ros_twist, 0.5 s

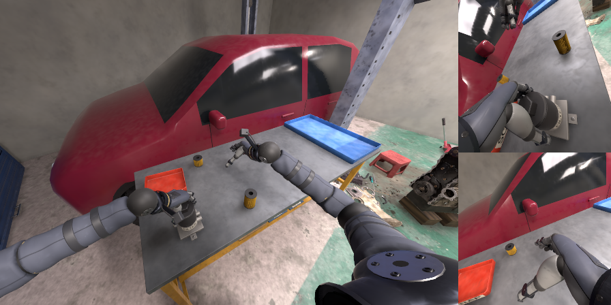R 622 -228 221, 39 60 -70, 84 -54 0, 96, tips 15 -12 123, 21 106 124, 4 106 125, -13 107 122, -28 104 102. L 498 12 102, 0 1 -100, -66 75 1, 91, tips 15 7 124, 21 -99 126, 4 -100 125, -13 -100 122, -27 -100 105. Base. Camera 130 -30 657, 73 -29 -62, -36 -93 0

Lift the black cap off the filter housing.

right_twist: {linear: {x: 0.000, y: 0.000, z: 0.000}, angular: {x: 0.00, y: 0.00, z: 0.00}}
right_gripper: {position: 0.096}
right_thumb: {thumb_x: 0.000, thumb_y: 0.000, thumb_z: 0.000}
right_index: {index_x: 0.000, index_y: 0.000, index_z: 0.000}
right_middle: {middle_x: 0.000, middle_y: 0.000, middle_z: 0.000}
right_ring: {ring_x: 0.000, ring_y: 0.000, ring_z: 0.000}
right_little: {little_x: 0.000, little_y: 0.000, little_z: 0.000}
left_twist: {linear: {x: 0.002, y: 0.005, z: 0.000}, angular: {x: 0.00, y: 0.02, z: -1.42}}
left_gripper: {position: 0.091}
left_thumb: {thumb_x: 0.000, thumb_y: 0.000, thumb_z: 0.000}
left_index: {index_x: 0.000, index_y: 0.000, index_z: 0.000}
left_middle: {middle_x: 0.000, middle_y: 0.000, middle_z: 0.000}
left_ring: {ring_x: 0.000, ring_y: 0.000, ring_z: 0.000}
left_little: {little_x: 0.000, little_y: 0.000, little_z: 0.000}
cmd_vel: {linear: {x: 0.000, y: 0.000}, angular: {z: 0.000}}
